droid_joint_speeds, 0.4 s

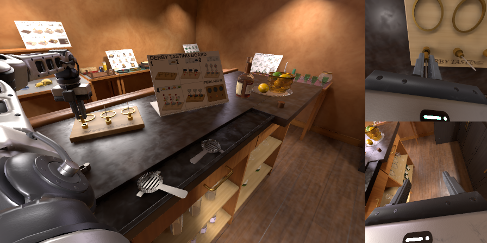R joints 112 64 -90 119 63 -65 -125, 530 -232 247, 84 12 -53, 14 -99 0, 76. L joints 33 105 -50 48 -70 87 7, 183 754 78, -1 0 -100, 86 -50 0, 11. Torso joints 479. Base. Head 48 30. Camera 101 67 378, 58 64 -50, 74 -67 0

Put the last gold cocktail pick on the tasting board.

[0.00, 0.00, 0.00, 0.00, 0.00, 0.00, 0.00, 0.31, -0.01, -0.01, 0.00, 0.00, 0.00, -0.01, 0.00, 0.92, 0.000, 0.000, 0.000, 0.000, 0.00, 0.00]
